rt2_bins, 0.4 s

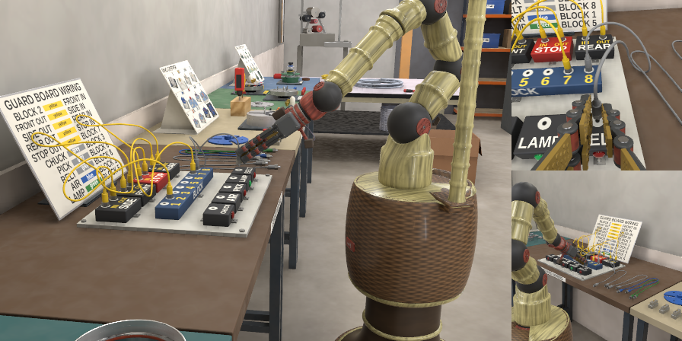R 533 0 951, 75 -29 -60, -37 -93 -1, 12. Base. Camera 851 1497 1322, -22 -94 -27, -97 23 1

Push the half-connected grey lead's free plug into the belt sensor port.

0 128 128 119 128 128 128 255 128 128 128
